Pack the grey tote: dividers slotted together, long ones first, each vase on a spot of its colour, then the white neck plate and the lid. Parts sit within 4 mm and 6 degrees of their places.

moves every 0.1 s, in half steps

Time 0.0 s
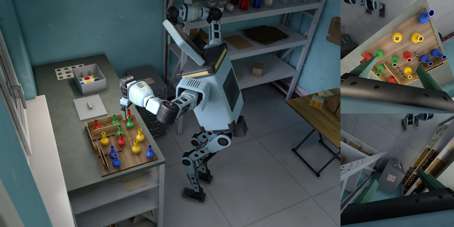C539 R511765784500600501462501407110e587719795 L447790594499600500463500407110e503743541

hold
R500492500e504488494 L500492500
R502474500500500502500e507464486 L500476500500500502500e506470502
R502460498e509446484 L502460500e510448502
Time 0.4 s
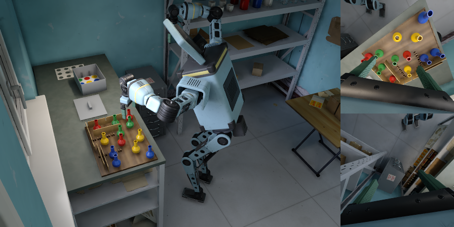C539 R512761784500600501462500407110e588715793 L447786594498600500463500407110e504740542

R502460498e505442484 L502460500e508440504
R498474500e499454488 L500474500e504450504
R496494502500500498500e496476494 L498494500500500498500e500472504
R496504502 L498504500
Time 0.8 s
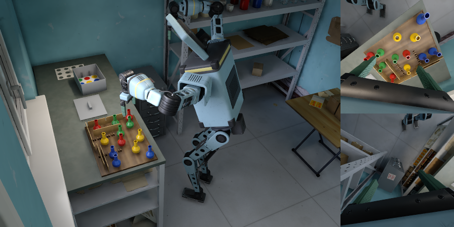C539 R511757784500600501462501407110e588705791 L447782594499600500463500407110e505730542

hold
L500498500500500500500
hold
L500498500
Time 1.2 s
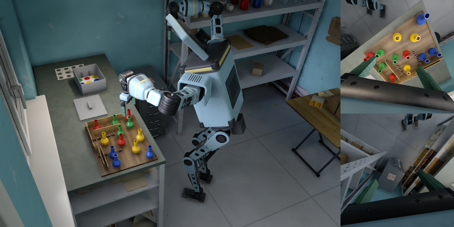C539 R511757784500600501463501407110e588706791 L447782594500600500463500407110e505730543

B500500503
B501499509
B502498516
R500500500 B503497523
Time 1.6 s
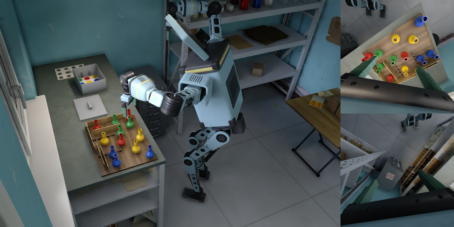C539 R507757783500600501466501406110e585706792 L449782590499600500466500406110e508730541

B504496529
B505495536
B505494542
B506494548
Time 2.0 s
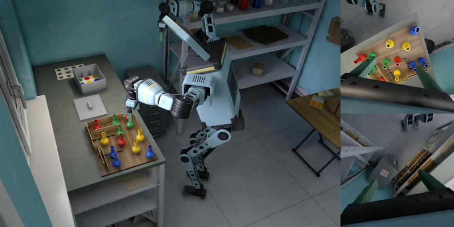C539 R493757777500600501477501403110e570706794 L457782579499600500477500403110e520730537

B507493553
B508492559
B508492564
B509492568
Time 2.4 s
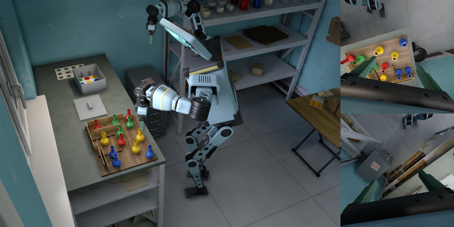C539 R471757764500600501495501400110e546706795 L473782562499600500495500400110e541730533

B510491571
B510490575
B510490578
B511490581
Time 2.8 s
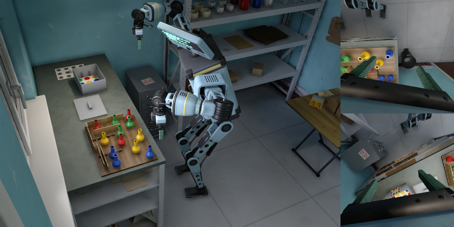C539 R449757742500600501518501402110e515706790 L496782547499600500518500402110e569730534

B511490583
B511490584
B511489584
B511489584
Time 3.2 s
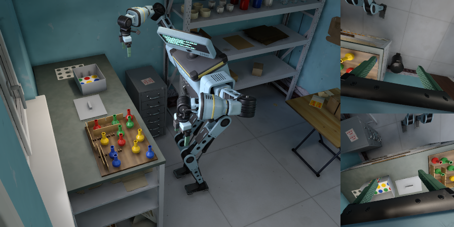C539 R430757713500600501542501409110e482706776 L525782535499600500543500410110e599730541

B511489584
B511490583
B511490581
B511490579
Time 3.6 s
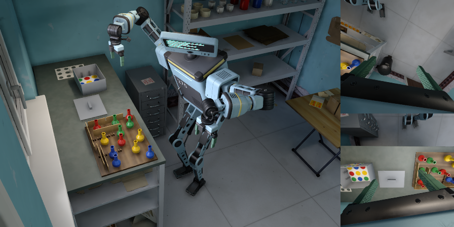C539 R420757680500600501563501423110e454706754 L556782532499600500564500423110e626730556

B510490577
B510491574
B509491570
B509492565
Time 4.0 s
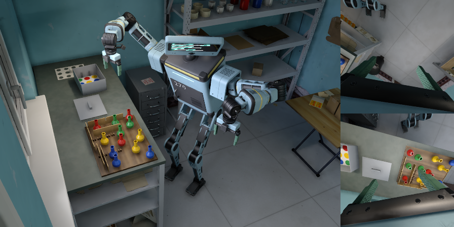C539 R417757654499600501577501436110e434706729 L580782535500600499578500437110e646730575

B508492561
B507493556
B506494551
B506494545
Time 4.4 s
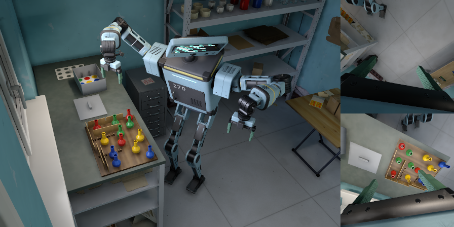C539 R420757631499600500587501451110e423706708 L600782541500600499587500451110e659730593

B505495539
B504496532
B503496526
B503497519
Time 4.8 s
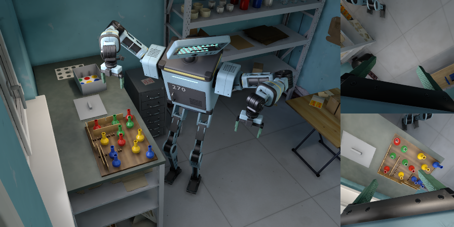C539 R423757616499600500592501461110e419706694 L612782547500600499592500461110e665730604

B502498513
hold
hold
hold
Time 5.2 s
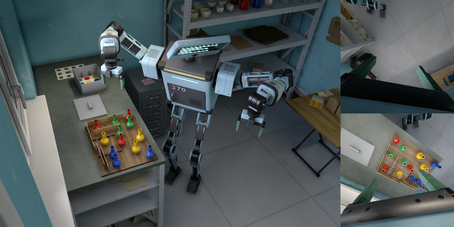C539 R424757614499600500592501462110e418706691 L614782548500600499593500462110e666730606

hold
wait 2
R498500500
R494498502
R488496507498502500500
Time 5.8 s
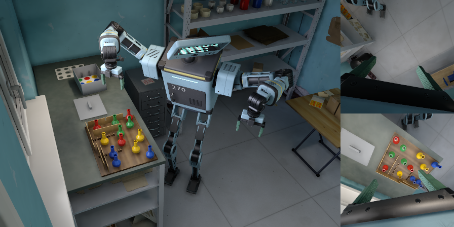C539 R424757614499600500592501462110e418706691 L614782548500600499593500462110e666730606

R480496509496504500500
R473496513496504500500e497504522
R465494518494506500500e497504526
R459492520494508498500e496508532
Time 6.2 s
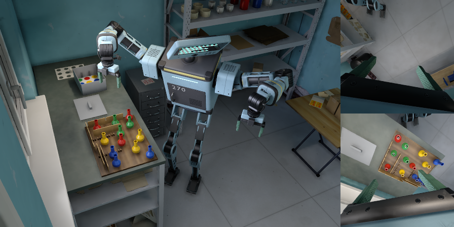C539 R418755617499600497591499459110e417707696 L614782548500600499593500462110e666730606

R453492524492508498500e494512534
R449494528492508498500e492518540
R445496533492508498500e492520542
R442502537490508498500e490526545
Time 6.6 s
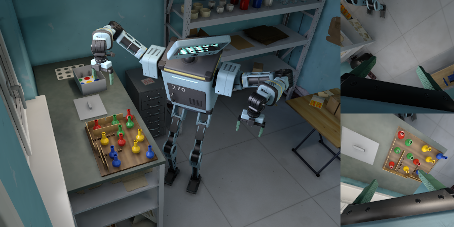C539 R407754623501600491588495453110e415711704 L614782548500600500593500462110e666730606

R440506539490508496500e490530549
R440510543490508496500e488536547
R438516543490508496500e488540545
R442524543490506494500e488544543
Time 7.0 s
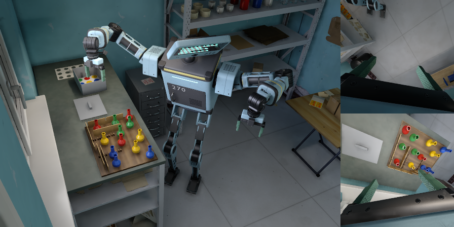C539 R394756632503598482585489449110e412719715 L614782548500600499593500462110e666730606

R444532541490504492500e486550539
R448538536490502492500e486556535
R451546532490502492500e485560531
R459552524492500490500
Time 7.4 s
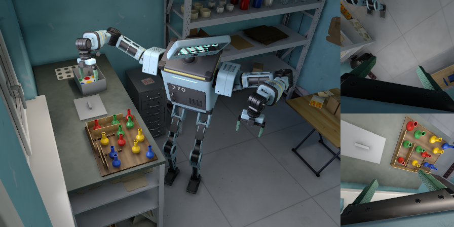C539 R382765640508596474583479448110e409731722 L614782548500600500593500462110e666730606

R465558516492496490500
R470568507492492490500e482568505
R478570499494490490500e482570497
R485574489496488490500e481568487
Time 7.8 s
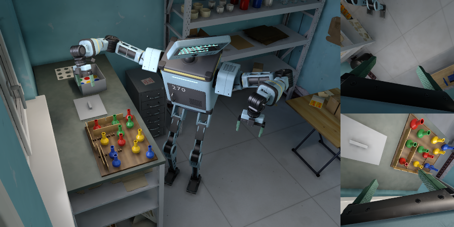C539 R376779642517593469584469454110e405745723 L614782548500600500593500462110e666730606

R493574480496486492500e483558481
R499576470496482492500e483554471
R506570462498480494500
R512564455498478496500e484550457
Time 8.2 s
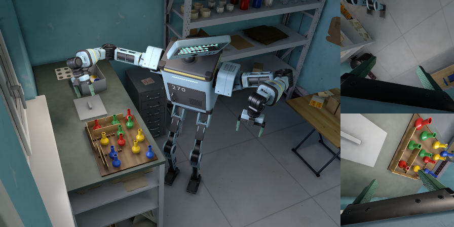C539 R375794636527591469587463467110e401758717 L614782548500600499593500462110e666730606

R516558449498476498500e486544451
R519552443500474500500e487528447
R523544441500472504500e487518441
R525536437500470506500e489512434
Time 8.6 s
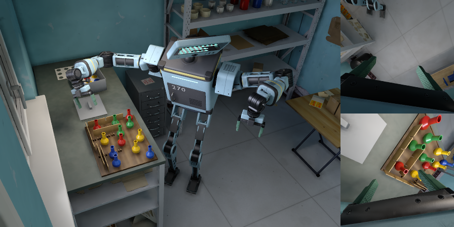C539 R379806625533591474591463484110e399765706 L614782548500600500593500462110e665730606

R523528439502470508500e493506434
R519520445502472510500e495498438
R520514447503474512500e497494442
R516506449503474514500e499488444
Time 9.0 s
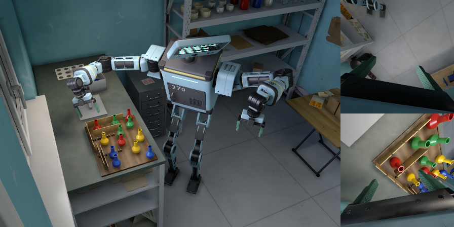C539 R384811612531593483595469504110e397765692 L614782548500600499593500462110e666729606

R512498453505474516500e501480444
R508494458505476516500e504476450
R506490462505478516500e506474456
R502488466505480518500e506472458
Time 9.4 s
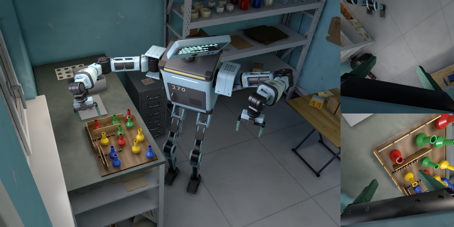C539 R386810603523597491596480521110e398760680 L614782548500600499593500462110e666729606

R499484470503482518500e506470466
R497482474503484516500e506472468
R495478478505486516500e509470472
R493482482505488514500e507478474
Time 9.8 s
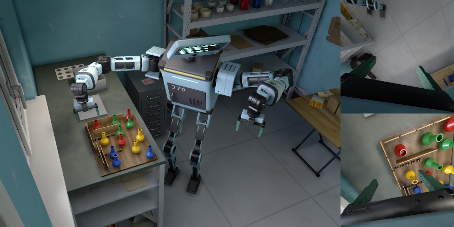C539 R385806597513599496594489531110e400754673 L614782548500600499593500462110e666729606

R493480484503488512500e507478480
R493484488503490512500e505482482
R493480488502494510500e507480486
R496492494504496508500e505490488
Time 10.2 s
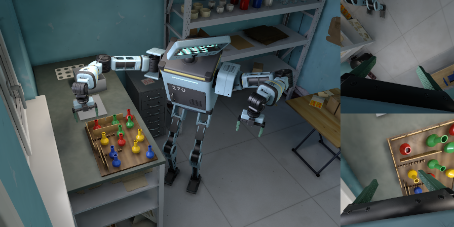C539 R384803594503600500592497539110e401750669 L614782548500600500593500463110e665730606

R496486494500496506500e504486496
R498500498e502494498
hold
hold
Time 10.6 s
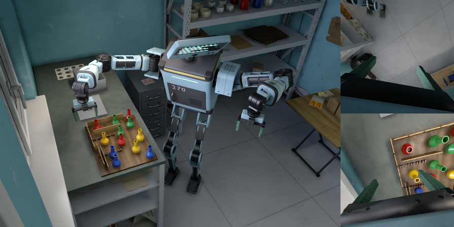C539 R383801593500600500591500541110e402748668 L614782548500600499593500462110e666730606

hold
R500512500500500500460
R500526500500500500460
R500548500500500500460
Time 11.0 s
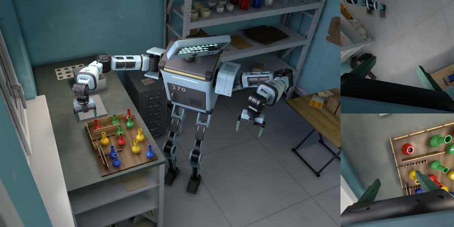C539 R383805593500600500591500541088e401749668 L614782548500600499593500462110e666730606

R500560500500500500460
R500554500500500500460
R498534500500500500460
R500516500500500500464
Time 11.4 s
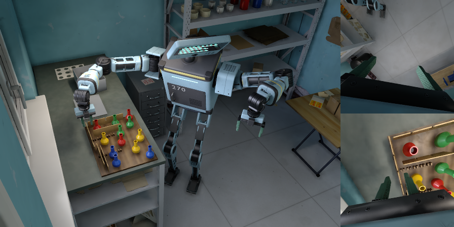C539 R383814593500600500591500541037e401753668 L614782548500600499593500462110e666730606

hold
hold
hold
R502506494500500502500
R505516488
